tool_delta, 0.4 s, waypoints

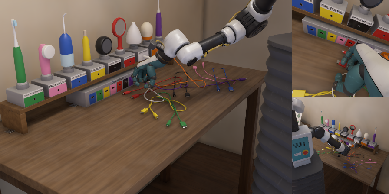R -22 480 1271, -21 95 -24, -74 1 68, 13, tips 17 27 106, 17 67 108, 7 44 74, -10 41 66, -22 39 60. Base. Camera 533, 0 38 93, 100 1 0

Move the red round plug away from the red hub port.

R473561486486487550501t500500500i500500500m500500499r500500500l500500500
